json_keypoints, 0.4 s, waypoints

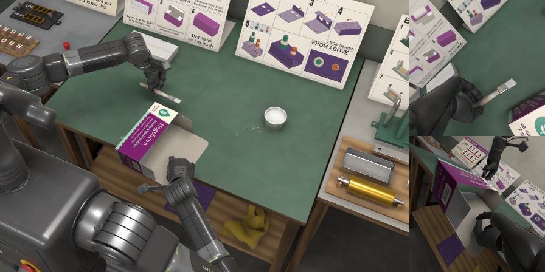R 370 -132 794, 16 15 -98, 89 41 21, 0, tips 32 78 95, 29 110 121, 5 40 64, -10 38 59, -22 37 54. L 614 66 873, -25 3 -97, -96 9 26, 8, tips 15 -35 124, 23 -58 125, 6 -58 125, -10 -42 56, -22 -42 51. Base. Camera -232 -493 1976, 54 24 -81, 42 -91 1
{"right": {"points": [350.0, -149.5, 910.9, 360.8, -136.1, 791.8, 378.5, -127.9, 796.0], "thumb": [32.3, 78.0, 94.6], "index": [28.6, 109.7, 121.4], "middle": [5.4, 40.4, 64.2], "ring": [-9.9, 37.5, 58.7], "little": [-22.3, 37.1, 54.1]}, "left": {"points": [644.6, 63.4, 989.1, 600.4, 67.7, 876.7, 627.8, 65.1, 869.4], "thumb": [15.1, -34.7, 124.2], "index": [23.4, -58.3, 125.5], "middle": [5.6, -58.0, 124.9], "ring": [-10.0, -42.4, 56.1], "little": [-21.8, -41.6, 50.6]}, "base": [0.0, 0.0, 0.000]}

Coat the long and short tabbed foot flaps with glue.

{"right": {"points": [350.4, -149.3, 907.4, 359.6, -137.4, 788.0, 377.4, -129.2, 791.8], "thumb": [32.7, 78.1, 95.3], "index": [27.0, 102.0, 124.0], "middle": [5.4, 40.4, 64.1], "ring": [-9.8, 37.9, 59.1], "little": [-22.2, 37.1, 54.0]}, "left": {"points": [633.9, 147.9, 983.9, 600.7, 149.6, 868.2, 620.3, 149.5, 864.3], "thumb": [16.4, -45.4, 121.2], "index": [22.4, -52.5, 123.5], "middle": [5.3, -54.2, 123.4], "ring": [-10.5, -41.9, 56.8], "little": [-21.1, -40.7, 51.3]}, "base": [0.1, 0.0, 0.000]}
